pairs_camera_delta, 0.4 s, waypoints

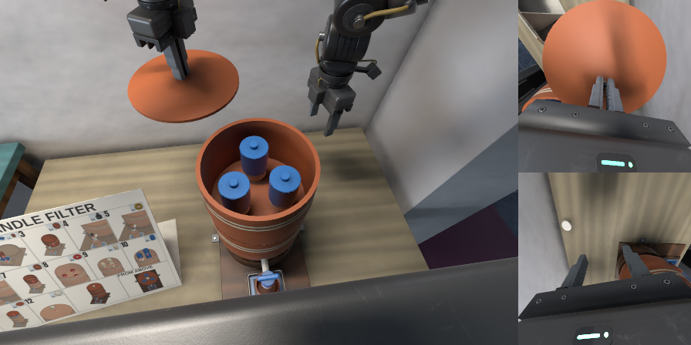R 154 -129 623, 0 54 84, 39 78 -50, 64. L -151 -197 482, 0 54 84, 38 -78 50, 7. Base. Head -7 57. Camera 717, 0 -54 -84

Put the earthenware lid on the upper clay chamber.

R: position x=+0 y=+0 z=-1 rotation rx=+0.1 ry=+0.0 rz=+0.0 | L: position x=+3 y=+50 z=-52 rotation rx=+0.0 ry=+0.2 rz=+0.1 grip=-7 | base forward=+0 left=+0 turn_left=+0.0 | head pan=+0.5 tilt=+0.0
